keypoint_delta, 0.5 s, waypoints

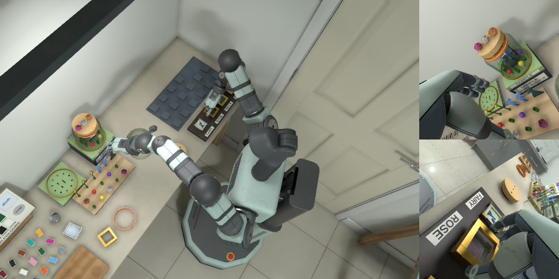R 214 1480 791, 1 100 -1, -56 0 -83, 36, tips 10 7 104, 14 74 105, 6 38 52, -8 36 47. L -157 1259 475, 0 100 0, 96 0 -28, 81, tips 13 10 103, 18 -89 104, 3 -89 105, -11 -90 102. Base. Camera 1526, 13 91 39, 99 -14 0

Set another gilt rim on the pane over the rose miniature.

R500512499491500489509500515t502512500i500488500m500500500r500499501 L501500499499499500499499500 B500500500
